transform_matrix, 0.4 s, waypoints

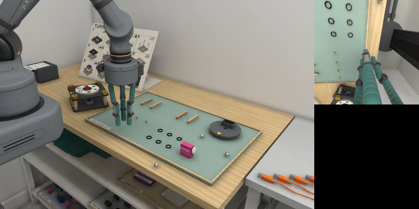R 367 -60 883, 0 0 -100, -69 -72 0, 25. Camera -171 -648 1319, 69 58 -43, 64 -77 1
matrix: 0.722 -0.692 0.002 0.367 -0.692 -0.722 0.001 -0.060 0.000 -0.002 -1.000 0.883; gripper: 0.025

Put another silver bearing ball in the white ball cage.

matrix: 0.688 -0.726 -0.003 0.335 -0.726 -0.688 -0.009 -0.211 0.005 0.008 -1.000 0.852
